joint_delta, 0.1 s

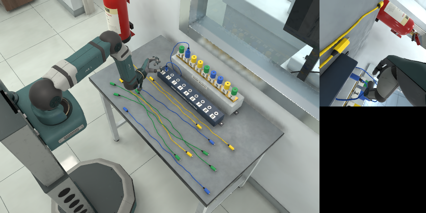R joints -11 83 90 -81 -79, 708 91 908, 89 -43 -15, 45 88 13, 12, tips 17 28 106, 18 66 108, 7 44 74. Torso joints 801. Base. Camera -37 -758 2125, 37 43 -82, 75 -66 -1

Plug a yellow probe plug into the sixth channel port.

R513410615506529500t500500500i500500500m500500499 B500500500
